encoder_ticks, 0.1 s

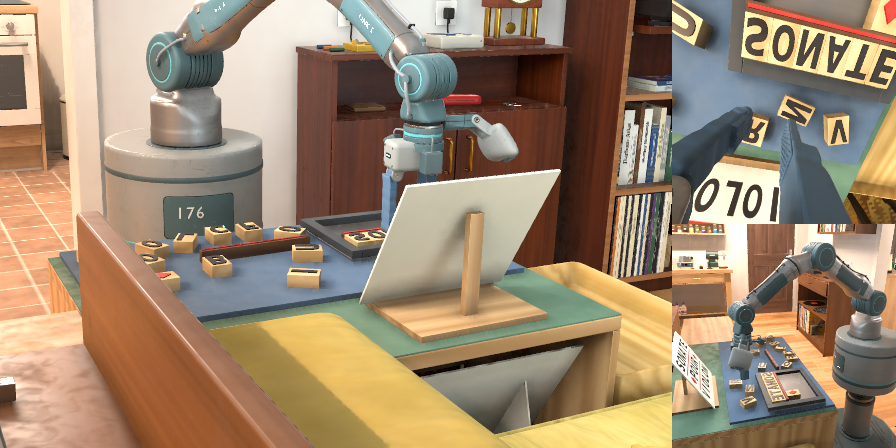R joints -24 52 73 0 56 22, 648 273 79, -1 0 -100, -4 100 0, 40. Torso joints 65. Base. Camera 2029 -358 515, -91 32 -28, 33 94 2
1777,2638,2875,2050,2684,2294,40,65,0,0,2048

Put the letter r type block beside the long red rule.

1800,2676,2814,2048,2701,2281,40,65,0,0,2048
